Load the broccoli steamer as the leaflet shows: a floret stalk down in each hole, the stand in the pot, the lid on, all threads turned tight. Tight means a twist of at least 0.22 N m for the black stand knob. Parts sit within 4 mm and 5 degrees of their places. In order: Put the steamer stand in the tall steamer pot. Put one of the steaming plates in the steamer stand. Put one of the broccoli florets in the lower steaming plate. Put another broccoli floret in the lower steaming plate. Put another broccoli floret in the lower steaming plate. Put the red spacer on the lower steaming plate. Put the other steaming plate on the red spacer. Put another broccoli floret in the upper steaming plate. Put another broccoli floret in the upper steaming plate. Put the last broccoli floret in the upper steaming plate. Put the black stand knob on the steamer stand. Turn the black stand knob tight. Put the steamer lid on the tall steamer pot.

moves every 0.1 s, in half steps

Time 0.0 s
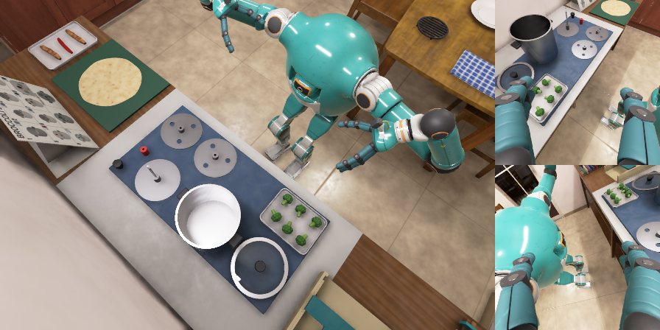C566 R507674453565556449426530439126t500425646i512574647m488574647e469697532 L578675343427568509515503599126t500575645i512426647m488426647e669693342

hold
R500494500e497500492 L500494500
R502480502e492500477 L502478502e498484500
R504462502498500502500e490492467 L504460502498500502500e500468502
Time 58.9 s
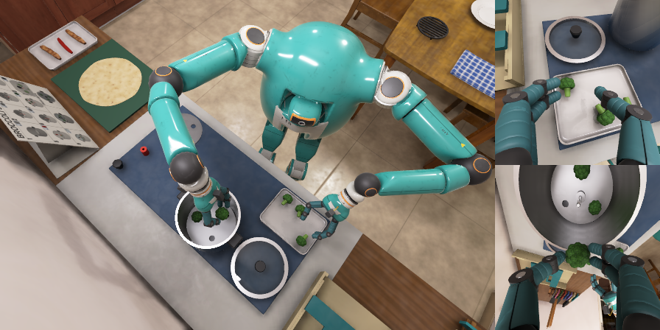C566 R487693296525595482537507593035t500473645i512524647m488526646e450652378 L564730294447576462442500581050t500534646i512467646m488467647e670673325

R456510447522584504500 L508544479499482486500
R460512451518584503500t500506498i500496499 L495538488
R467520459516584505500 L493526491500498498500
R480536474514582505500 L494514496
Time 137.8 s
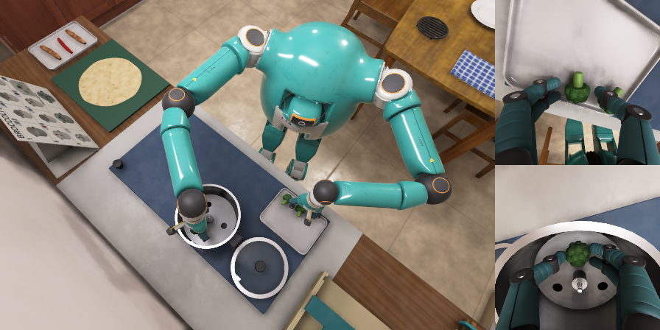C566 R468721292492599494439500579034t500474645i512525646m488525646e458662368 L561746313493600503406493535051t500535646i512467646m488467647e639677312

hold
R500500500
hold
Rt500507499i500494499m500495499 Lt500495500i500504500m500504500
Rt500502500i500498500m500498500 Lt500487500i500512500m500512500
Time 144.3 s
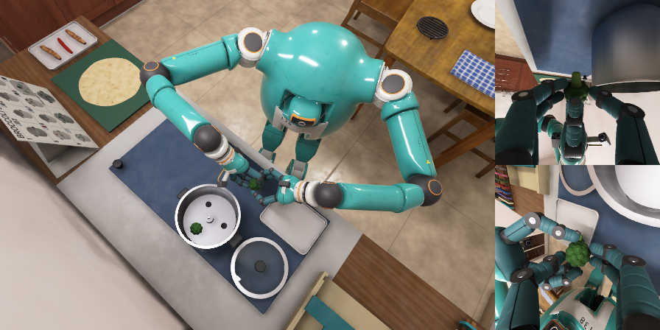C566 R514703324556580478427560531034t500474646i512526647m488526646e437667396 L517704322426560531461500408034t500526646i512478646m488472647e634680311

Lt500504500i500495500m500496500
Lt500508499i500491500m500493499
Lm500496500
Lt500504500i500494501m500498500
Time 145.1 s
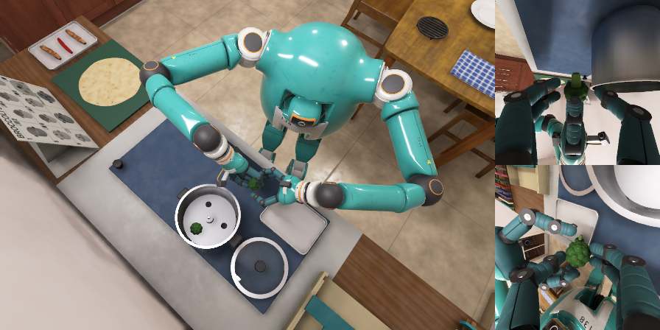C566 R513702324556580478426560531034t500474646i512526647m488526646e436667396 L519704321426560531461500408051t500535646i512467647m488466647e635679311

R468470500501494510500 L537476489492504499500
R442458492502482522500 L549478490478512498500
R421458480505472536500 L551494494460524499500
R410468471507466547500 L546516503442534498500e530474506
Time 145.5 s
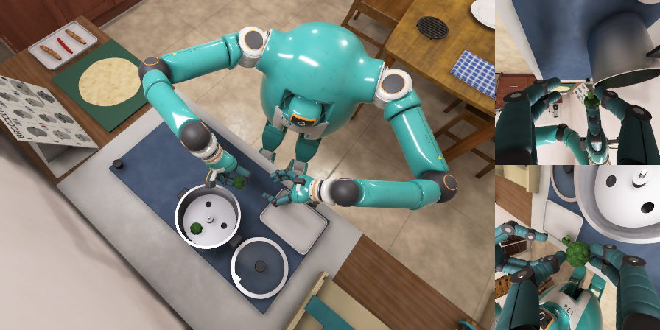C566 R499694322542590487412544520034t500475646i512526647m488526646e438660394 L529701319430567526450481416051t500535646i512467647m488466647e642675312

R404486467508460549500 L539532513432540497500e526474506
R400502467512458549500 L537534517428544497500
R414524472515458545500 L535536517430546493500
R439544477517462541500 L535536515433548489500
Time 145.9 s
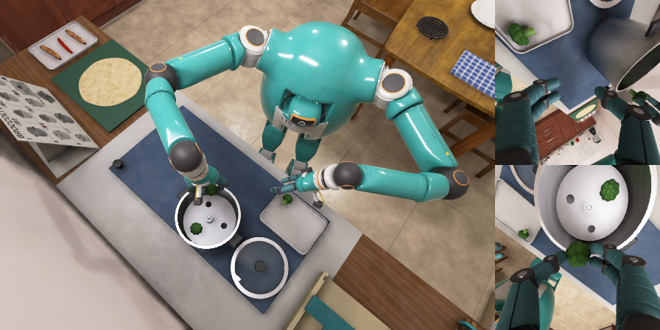C566 R479696316512599504401512493034t500475646i512526647m488526646e446655383 L537709322439579510426448457051t500535646i512467647m488466647e647671313

R465556485514470533500 L535536515435550485500
R484558493507482521500 L537536515437552481500
R496548498503492510500 L537536517439554477500
R500538500 L535536517442556476500
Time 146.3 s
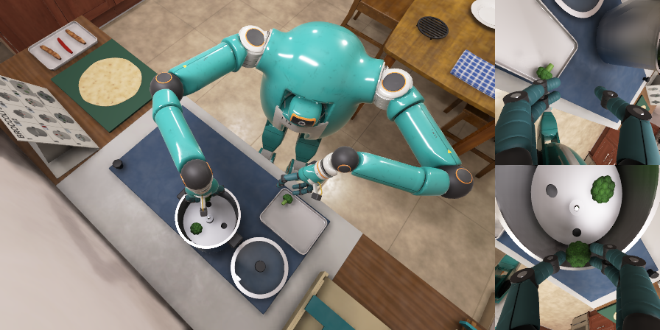C566 R476707315498599511402500482034t500475646i512526647m488526646e449658377 L545717325451587493413453514051t500535646i512467647m488466647e647668313

R500524500 L535536515446558472500
L535536515448558468500e475480492
R500502500 L531538514452554468500
L527540512458548469500
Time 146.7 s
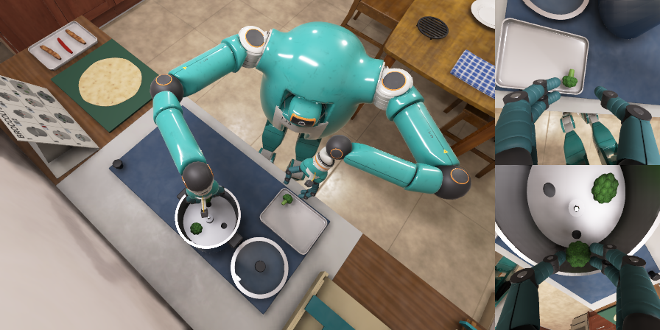C566 R476709315498599511402500482034t500475646i512526647m488526646e449659377 L553725328465591477423486562051t500535646i512467647m488466647e643665312

L520542505470536478500
L506546498483520489500
L496542496494506496500
L494532494
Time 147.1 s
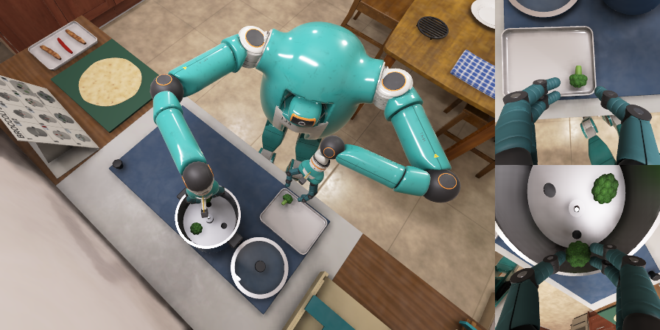C566 R476709315498599510402500482034t500475646i512526647m488526646e449659377 L554733327469591471431500573051t500535646i512467647m488466647e638669311

L496520496
hold
hold
hold
R502508496 L496508498
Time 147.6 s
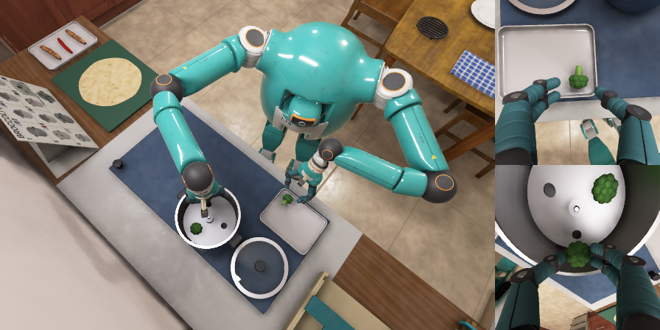C566 R476709315498599510402500482034t500475646i512526647m488526646e449659377 L554735327469591471431500572051t500535646i512467647m488466647e638671311

R503516492 L492520495
R503524490 L490532493500498500500
R503530488 L487538491
R503532492 L489536491e488518499
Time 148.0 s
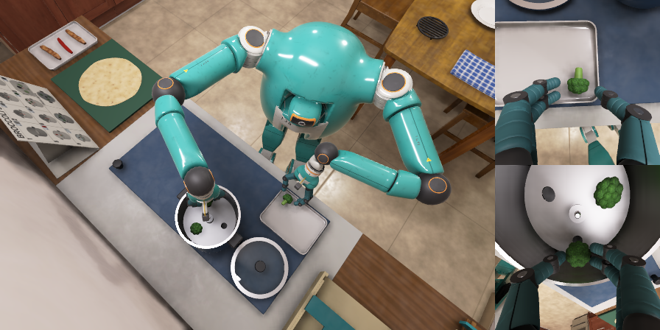C566 R476714313498599511402500482034t500475646i512526647m488526646e450662376 L552741325470591471430500572051t500535646i512467647m488466647e636675311

R502530496 L490526493
R502528500 L494514496
R500526502 L498506498
R498520502
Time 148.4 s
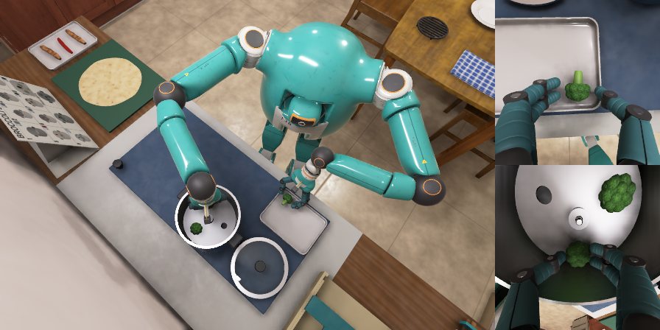C566 R477720312498599511402500482034t500475646i512526647m488526646e450665375 L550745324469591471430500572051t500535646i512467647m488466647e635677311

R500514502
hold
hold
hold
Rt500504499i500496499m500497499 Lt500491500i500509500m500509500
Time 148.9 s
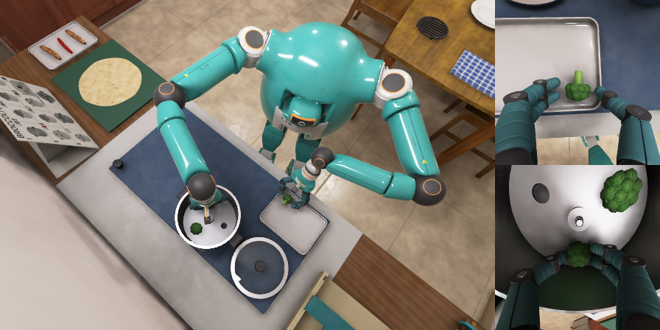C566 R477722313498599510402500482034t500475646i512526647m488526646e450666376 L550745324469591471430500572051t500535646i512467647m488466647e635677311

Rt500501500i500499500m500499500 Lt500487500i500512500m500512500
Rt500498500i500502500m500502500 Lt500487500i500512500m500513500
Rt500497500i500503500m500503500 Lt500498499i500501499m500501499
Rt500496500i500504500m500504500 Lt500496498i500502499m500502499
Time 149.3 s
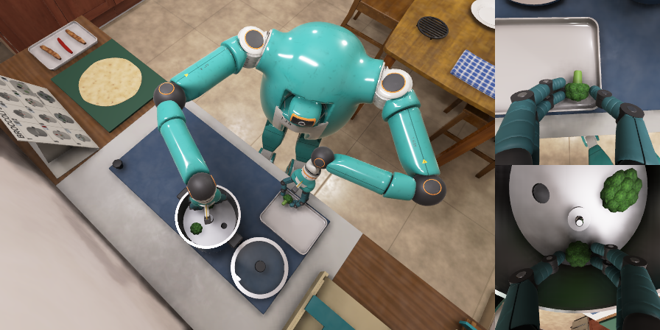C566 R477722313498599510402500482039t500472646i512528647m488528647e450665376 L550745324469591470430500572036t500527647i512474647m488474647e635677311

Rt500495500i500504500m500505500 L500502500t500492497i500505498m500505498
Rm500503500 Lm500506498
Ri500501500 Lt500491497i500508498m500508498
hold
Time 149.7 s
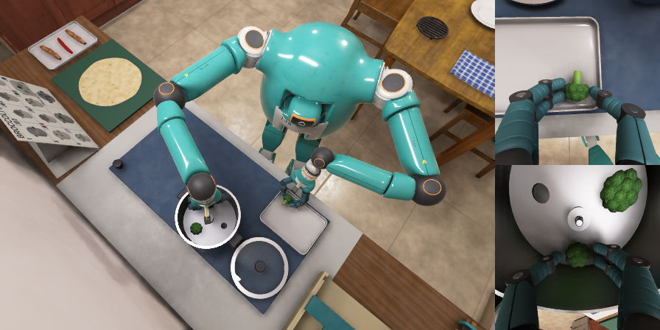C566 R477722313498599510402500482047t500468646i512532647m488531647e450665376 L550745324469591471430500572034t500526645i512474646m488474646e635677311

hold
R500490500 L500492500t500492498
R500472500 L500478500
R500446500498502496500t500497500i500503500m500504500 L500458500506490502500
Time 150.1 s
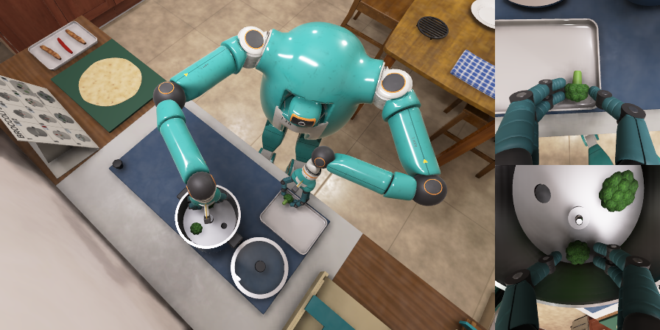C566 R477719313498599511402500482047t500467646i512532647m488531647e450664376 L550743324469591471430500572034t500525645i512475646m488474646e635676310

R504424502495508492500 L500440500515476509500
R510418507491516485500m500503500 L498432500525462514500
R515424509490524477500e480470531 L494434500535448519500
R523438514488528471500i500501500 L482440497543438521500
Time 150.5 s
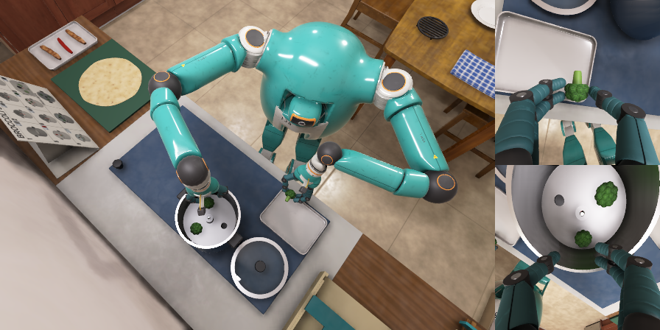C566 R479703314509599504401510493053t500465646i512534647m488535647e447658380 L550730324468592478415482549034t500525645i512475646m488474646e639670311

R535454521488530469500 L466450495545436519500e494490500
R548470528490530467500 L454458495545436515500
R558476530491530465500 L444458494545434513500
R562482533493528463500 L442460494547432510500
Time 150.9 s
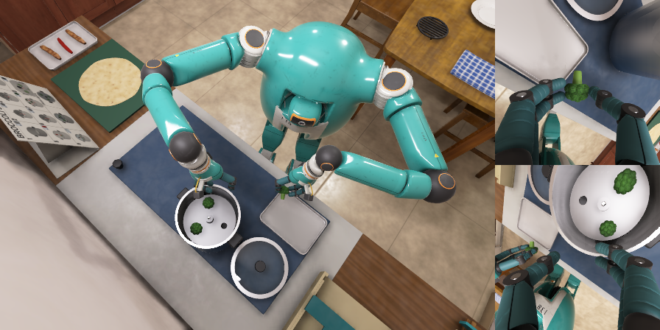C566 R489695319532594491407533513053t500465646i512535647m488535647e441658390 L541720323464593492407463493034t500525645i512475646m488474646e634669310

R564482535495528464500 L442460494547434510500
R560486533495526466500 L442458494548434508500
R556492528496522468500 L442460494550432502500
R545500517498516476500 L444460494550434500500
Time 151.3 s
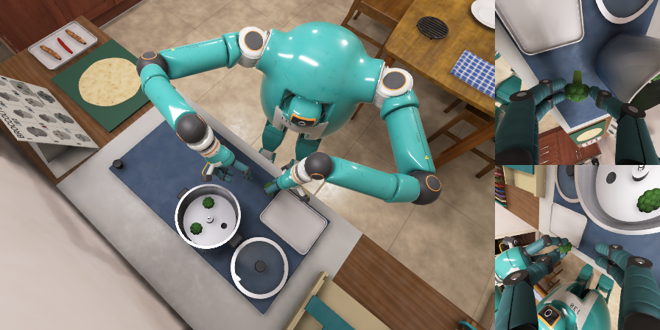C566 R503692325552583479422555528053t500465646i512535647m488535647e435661399 L528711323460592507427473438034t500525645i512475646m488474646e624670309

R532512504499508488500 L444462494548436498500
R520516497498504496500 L452468494542446497500
R512516497 L468476496530462498500
R506510496 L484488497516478499500
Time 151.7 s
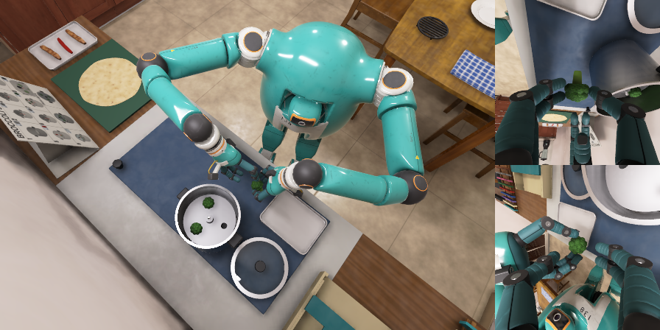C566 R508694326555580476426560531053t500465646i512535647m488535647e435663400 L518704322458589518457498410034t500525645i512475646m488474646e616669309

R504504498 L492494499
L498500500500498502500
L500500500
L500500500500500500500
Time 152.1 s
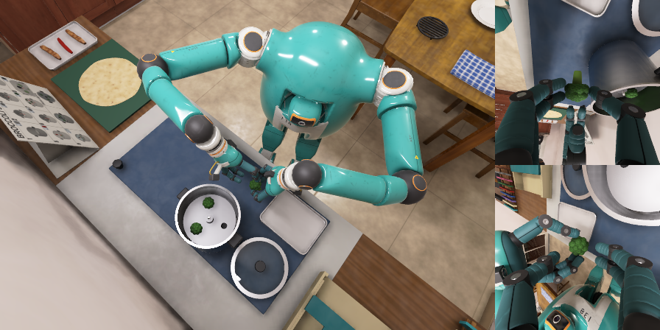C566 R508695325555580476426560531053t500465646i512535647m488535647e435663400 L517704322456588518461500408034t500525645i512475646m488474646e615669309

R502504500 L500500500
R506508500
R512516499
R516524497
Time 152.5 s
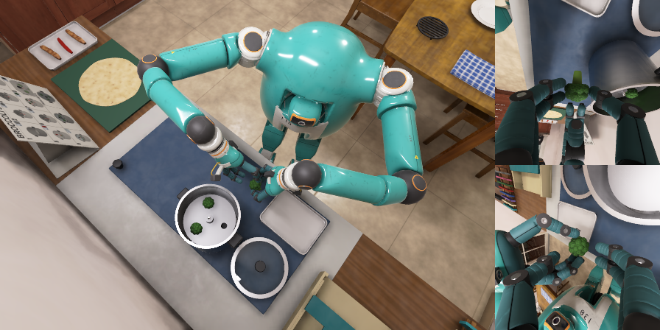C566 R510697325555580476426560531053t500465646i512535647m488535647e435664399 L517704322457588518461500408034t500525645i512475646m488474646e615669309

R518528495
R519526493
R514520495
R510514497
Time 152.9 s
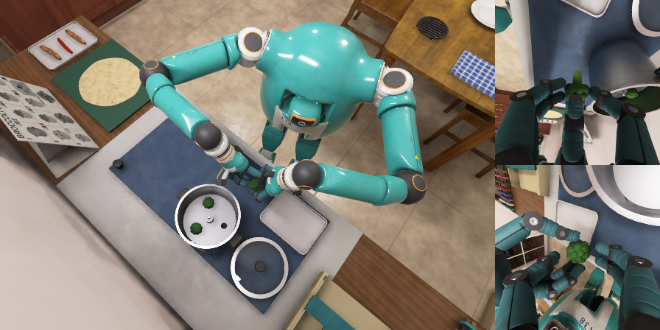C566 R513702324555580476426560531053t500465646i512535647m488535647e436667397 L517704322457588518461500408034t500525645i512475646m488474646e615669309

R506508496
R502504498
hold
Rt500505500i500495500m500496500
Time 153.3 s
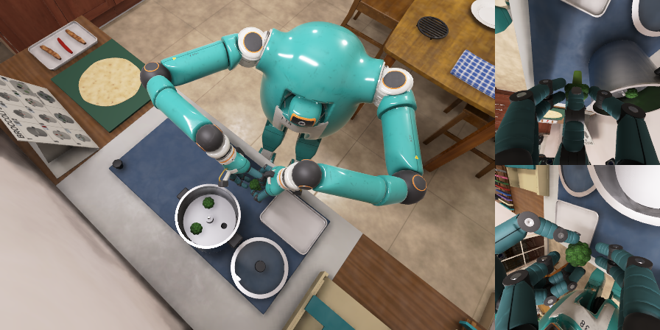C566 R514703324555580476426560531053t500465646i512535647m488535647e437667396 L517704322457588518461500408034t500525645i512475646m488474646e615669309

Rt500513500i500488500m500488500
Ri500488500m500488500
Rt500512500i500488500m500488500
Rt500502499i500498499m500501500
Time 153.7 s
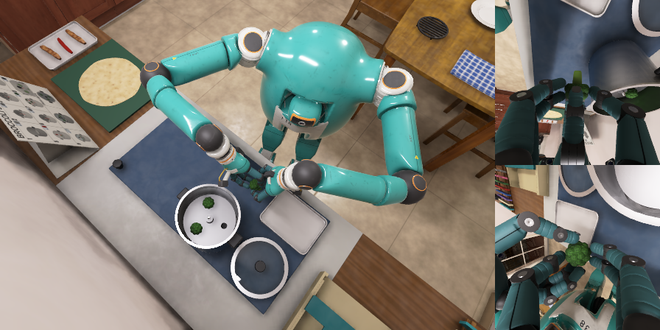C566 R514703324555580476426560531036t500473647i512527648m488526647e437667396 L517704322457588518461500408034t500525645i512475646m488474646e615669309

Rt500506498i500495498m500499499
Rt500507496i500494497m500498498
Rt500507498i500494498
Rt500508498i500492498m500495499
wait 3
Lt500496499i500503499m500504499
Lt500501500i500500501m500501500
Lt500502500i500498500m500498500
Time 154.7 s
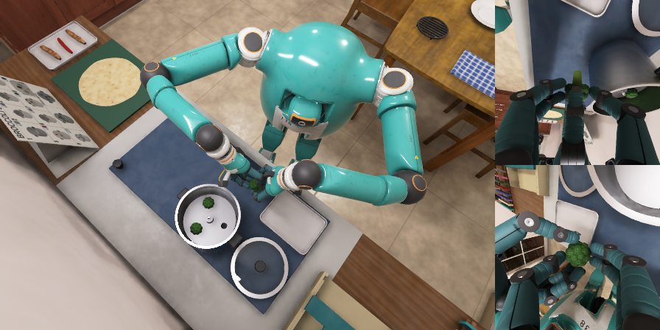C566 R514703324555580476426560531035t500474646i512527647m488526646e437667396 L517704322457588518461500408035t500526645i512475646m488474647e615669309

Lt500502500i500497500m500497500
Lt500503500i500496500m500496500
Lt500507500i500493500m500494500
hold
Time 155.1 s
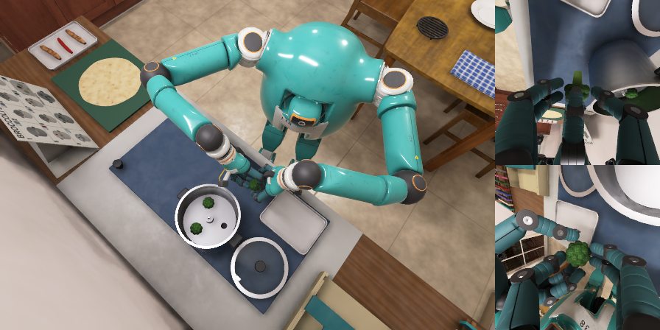C566 R514703324555580476426560531034t500475646i512527647m488525646e437667396 L517704322457588518461500408043t500530645i512471647m488470647e615669309

Lm500497500
hold
hold
R496494502 L506490498
R488482503502502500500 L514472495
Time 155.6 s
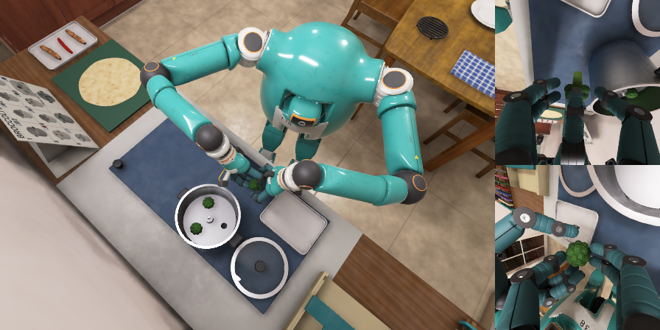C566 R514703324555580476426560531034t500475646i512527647m488525646e437667396 L517703322457588518461500408050t500534645i512467647m488467647e616669309

R476470494510514501500 L521462484492508501500
R466462477522532504500 L526468468480524501500
R459462459536550507500 L524492450468542504500
R458466443546564507500e534448446 L517522435454558505500
